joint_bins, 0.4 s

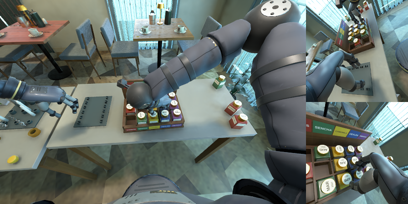R joints 112 10 -115 119 -100 94 -30, 429 -47 128, 1 0 -100, 73 -68 1, 36, tips 15 20 124, 24 71 126, 6 72 126, -10 43 56, -22 42 51. L joints 87 87 -82 116 117 -66 -44, 411 318 174, 0 0 -100, -36 93 0, 42, tips 15 -18 125, 24 -75 125, 7 -76 126, -10 -40 66, -21 -39 60. Torso joints 666. Base. Head -5 51. Camera 126 -5 552, 63 -6 -77, -9 -100 0

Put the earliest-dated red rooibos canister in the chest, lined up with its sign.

147 191 111 165 103 113 86 112 128 127 128 128 130 128 128 129 128 128 126 133 128 126 134 128 129 128 127 129 128 127 113 128 128 128 128 128 128 128 128 128 128 128 128 128 128 128 128 128 128 128 128 128
